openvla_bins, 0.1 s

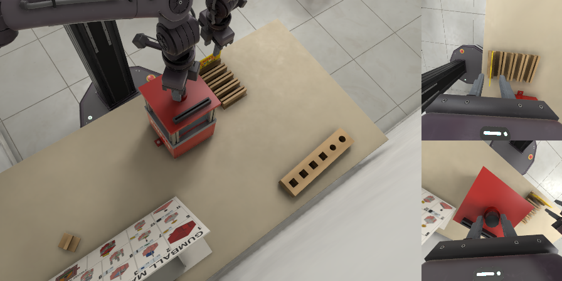R -78 -130 814, -7 36 93, 24 -90 36, 40. L 4 -293 1022, -12 29 95, 59 79 -17, 34. Base. Camera 1783, 7 -35 -93

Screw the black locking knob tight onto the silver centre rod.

128 128 128 131 113 89 92 128 128 128 128 128 128 80 128 128 128
